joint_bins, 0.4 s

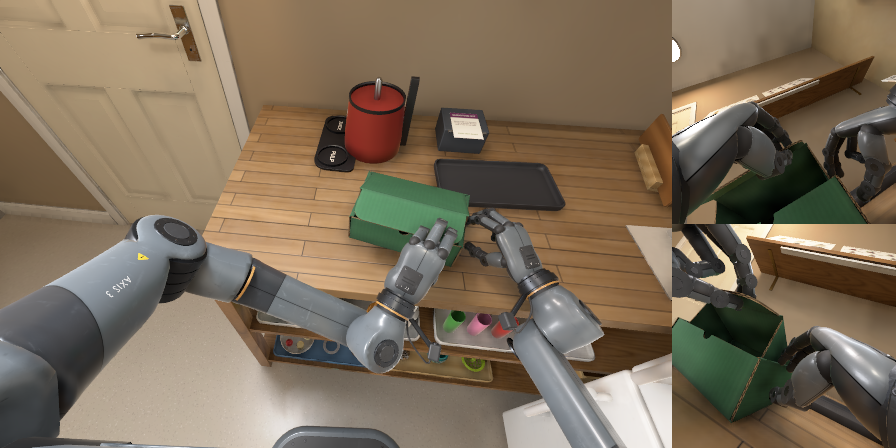R joints -22 30 -8 104 -22 19 59, 518 -265 63, 70 41 -59, 62 7 78, 36, tips 17 21 124, 26 74 125, 6 73 125, -13 40 66. L joints 60 17 -110 85 -67 -88 132, 460 -177 131, 85 -49 -20, -16 12 -98, 1, tips 18 -42 120, 25 -59 123, 6 -60 123, -13 -40 59. Torso joints 644. Base. Head 2 52. Camera 123 3 592, 62 2 -79, 3 -100 0

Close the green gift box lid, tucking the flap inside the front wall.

128 128 128 128 128 128 128 55 128 128 128 128 127 128 128 128 128 128 128 128 137 129 137 123 125 131 131 0 129 127 127 128 130 127 128 129 127 128 127 127 128 128 128 128 128 128
